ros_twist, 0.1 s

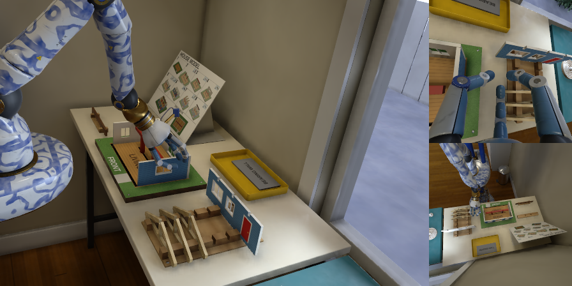R 534 -20 126, 61 -27 -74, -40 -92 1, 25, tips 0 -21 147, 18 10 146, -18 10 147. Base. Camera 43 -1010 764, 47 76 -46, 88 -46 13

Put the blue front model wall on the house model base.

twist: {linear: {x: 0.051, y: -0.091, z: 0.014}, angular: {x: 0.00, y: -0.03, z: -0.68}}
gripper: {position: 0.025}
thumb: {thumb_x: 0.000, thumb_y: 0.000, thumb_z: 0.000}
index: {index_x: 0.000, index_y: 0.000, index_z: 0.000}
middle: {middle_x: 0.000, middle_y: 0.000, middle_z: 0.000}
cmd_vel: {linear: {x: 0.000, y: 0.000}, angular: {z: 0.00}}
